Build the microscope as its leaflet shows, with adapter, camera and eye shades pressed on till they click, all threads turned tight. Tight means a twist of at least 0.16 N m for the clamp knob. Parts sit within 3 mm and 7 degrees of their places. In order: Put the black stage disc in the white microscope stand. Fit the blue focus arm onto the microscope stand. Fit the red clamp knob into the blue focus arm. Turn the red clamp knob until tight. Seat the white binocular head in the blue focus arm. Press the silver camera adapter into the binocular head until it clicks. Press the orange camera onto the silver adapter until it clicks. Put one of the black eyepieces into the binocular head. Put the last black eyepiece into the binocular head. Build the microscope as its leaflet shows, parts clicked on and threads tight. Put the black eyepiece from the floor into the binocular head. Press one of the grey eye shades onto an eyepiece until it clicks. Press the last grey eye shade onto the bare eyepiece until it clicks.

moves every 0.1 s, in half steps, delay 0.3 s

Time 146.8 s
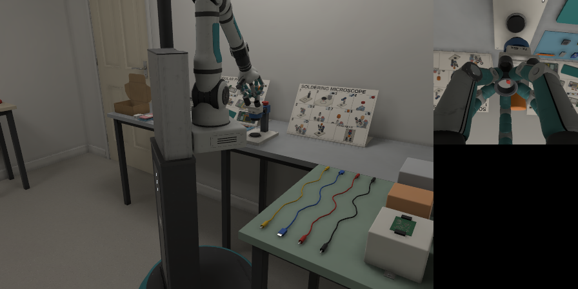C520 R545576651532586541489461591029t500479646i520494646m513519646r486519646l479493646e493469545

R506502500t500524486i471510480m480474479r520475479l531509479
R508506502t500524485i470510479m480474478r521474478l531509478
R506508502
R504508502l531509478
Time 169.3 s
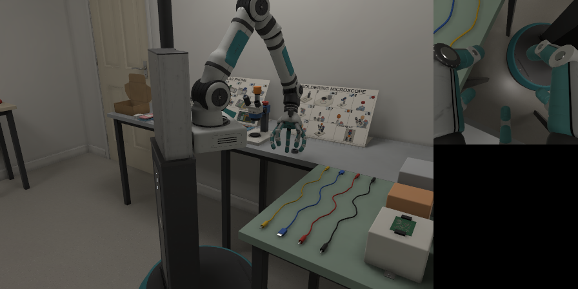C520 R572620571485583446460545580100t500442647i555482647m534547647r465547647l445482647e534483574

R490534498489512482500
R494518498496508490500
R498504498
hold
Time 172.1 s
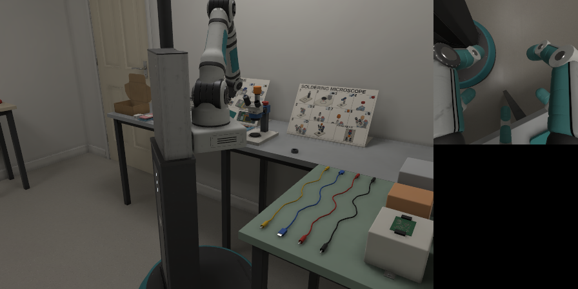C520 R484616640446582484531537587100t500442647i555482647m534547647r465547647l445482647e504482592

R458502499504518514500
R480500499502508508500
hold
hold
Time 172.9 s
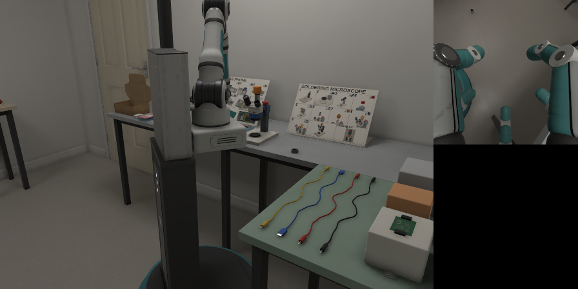C520 R461616643428569508547540579100t500442647i555482647m534547647r465547647l445482647e500481592

R598492501486536504500t500490500i510497500m507508500r494509500l490497500
R616490496484542505500t500489500i511497500m507509500r494509500l489497500
R624488490482546507500t500489500i511496500m507509500r494509500l489497500
R627488482482548507500t500489499i511496499m507510499r493509499l489497499
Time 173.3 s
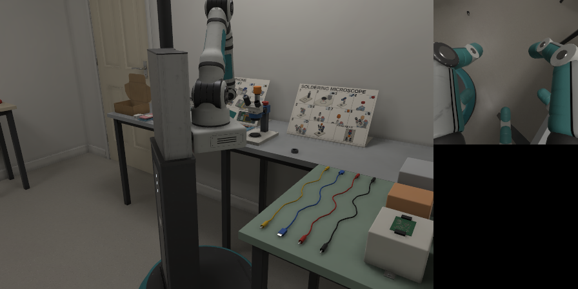C520 R470615643428568512555545570109t500437647i560481647m536551647r463550647l440480647e504481591

R625488476482546505500t500490499i509497499m506508499r494508499l491497499
R623488468482544505500t500494500i506498500
R621486462484544505500i503499500r498503500
R619486454484544505500
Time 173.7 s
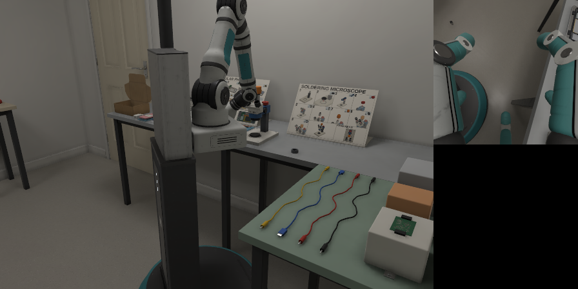C520 R493613643430567526570555546133t500425647i571477647m544560647r456560647l429477647e516480585

R616486448486542504500
R614486440486542502500
R610486434486542502500
R602486429486540502500
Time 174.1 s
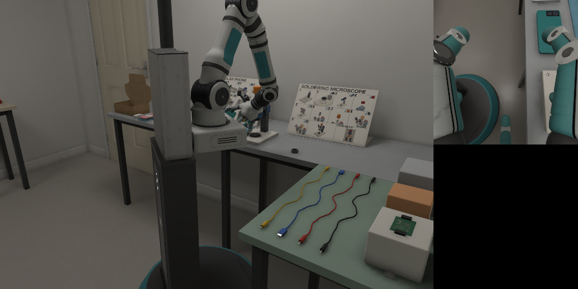C520 R524610635440568541577563509150t500417647i579474647m549567646r451567647l422475646e524479575

R598484425486538502500
R593484419486538502500
R587484413486538500500
R581484407488538500500
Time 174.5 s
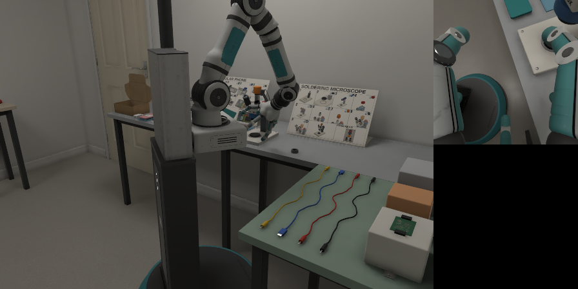C520 R548608621452571551573564479150t500417647i579474647m549567646r451567647l422475646e528478564

R577482406488536500500
R571482400486536500500
R565480396486536500500
R559480392486536498500
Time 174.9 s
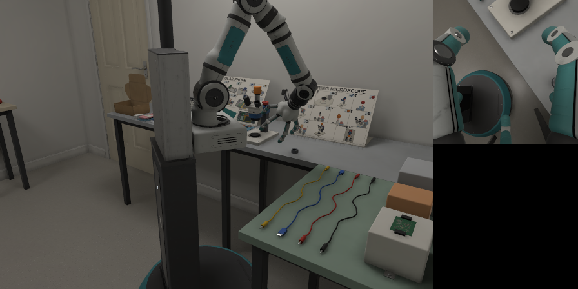C520 R566605606465575556564563456150t500417647i579474647m549567646r451567647l422475646e529476555

R555478390486534498500
R549478388486534500500
R542478387486534500500
R534476383486534498500
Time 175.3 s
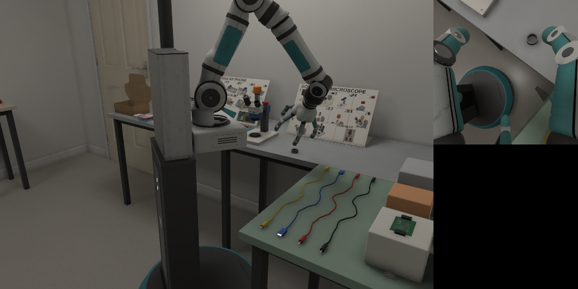C520 R584601581482581556545558432150t500417647i579474647m549567646r451567647l422475646e526475547

R528472381486534498500
R520472383486534498500
R516474387486532498500
R511474390486530498500
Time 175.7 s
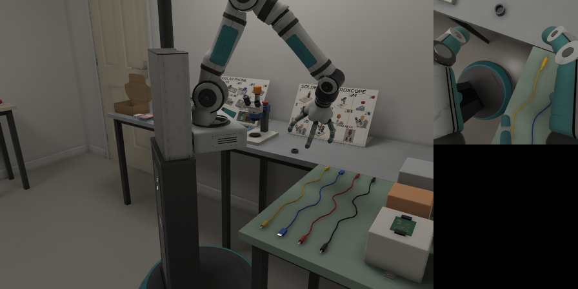C520 R594596556496586551526551418150t500417647i579474647m549567646r451567647l422475646e523474540

R505472390486530500500
R499470390486532500500
R493468390486532498500
R489466392486530498500
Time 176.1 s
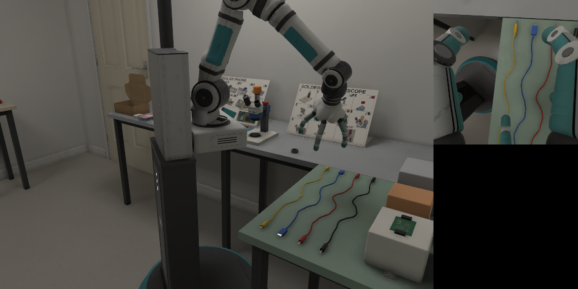C520 R598591531508590543504543410150t500417647i579474647m549567646r451567647l422475646e518473536

R483466392486530500500
R479466393484530501500
R473464393484530499500
R467460395484530499500
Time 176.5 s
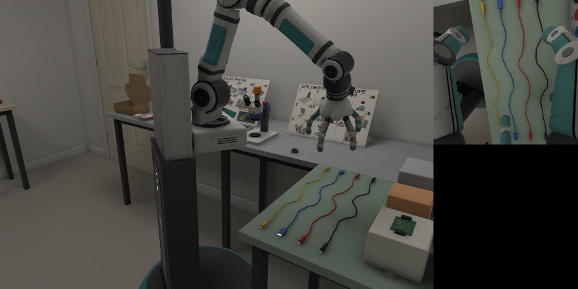C520 R597584506517593531482534408150t500417647i579474647m549567646r451567647l422475646e514472534

R463458395486530500500
R459458399486530500500
R455458405484528499500
R449454406484530499500
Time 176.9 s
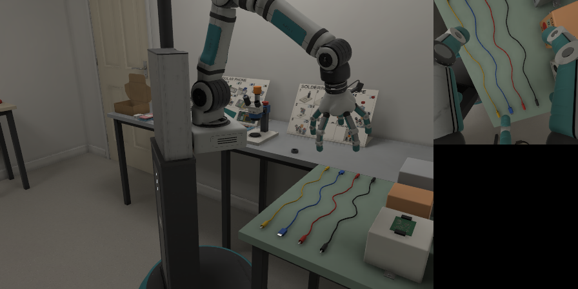C520 R591577482523596516461525411150t500417647i579474647m549567646r451567647l422475646e509471533

R443452406484530501500
R441452410484530501500
R444456424486526500500
R465472455490516500500
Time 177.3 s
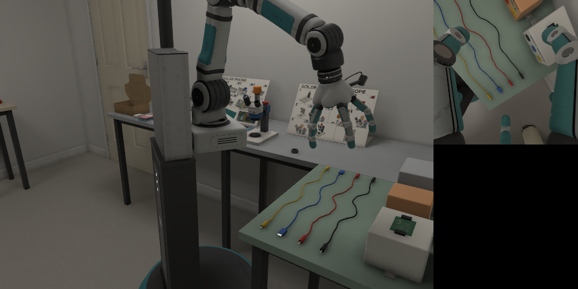C520 R581567460526597501442516420150t500417647i579474647m549567646r451567647l422475646e505471533

R490490486496506500500
hold
R502500502
hold
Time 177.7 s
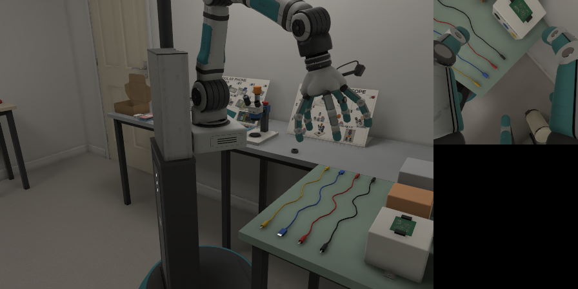C520 R570559443525596487428510431150t500417647i579474647m549567646r451567647l422475646e502470534

hold
R500500502
R500502504
hold
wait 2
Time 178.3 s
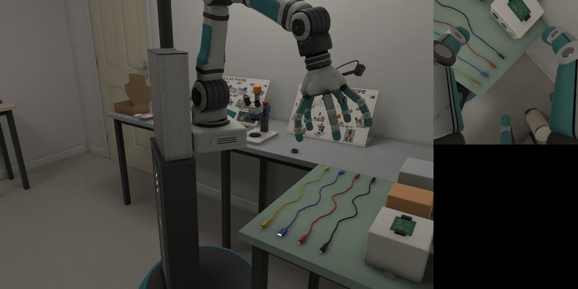C520 R570559443525596487428509431150t500417647i579474647m549567646r451567647l422475646e502470534

R473478471494510500500
R446456442488522498500
R432446432486526498500
R430448434486526498500
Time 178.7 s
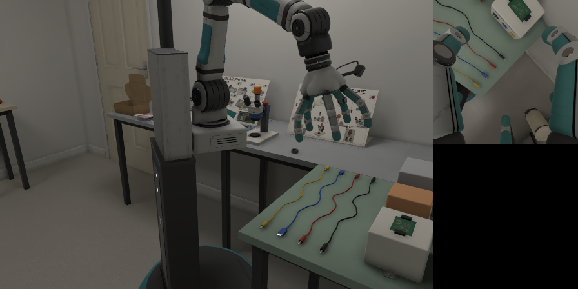C520 R570559443525596486428509432150t500417647i579474647m549567646r451567647l422475646e502470534

R432452440486526498500
R434454448488524500500
R451464464490518500500
R467476477492510500500
